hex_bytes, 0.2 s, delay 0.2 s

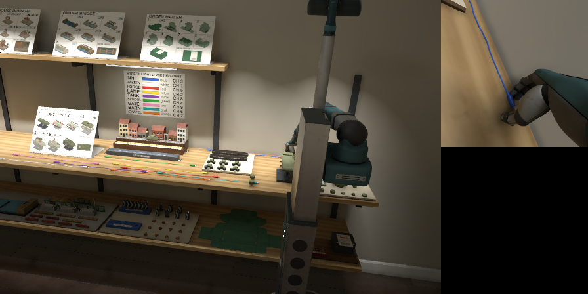R 493 806 2046, 17 98 6, -29 -1 96, 40, tips 15 20 125, 21 75 126, 4 75 126. Base. Camera 822, 1 35 94, 100 -4 0

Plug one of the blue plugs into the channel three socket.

800800800800800800C6B80781A7FA8007EF8008007F47FA800800800
